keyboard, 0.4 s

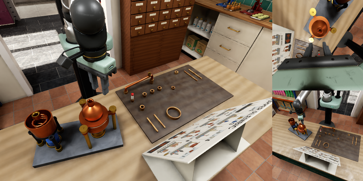R -106 341 365, 0 100 0, -84 0 54, 34. Base. Camera 588, 2 69 72, 100 -4 0

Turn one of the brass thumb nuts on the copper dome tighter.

> d24 f10 s7 q20
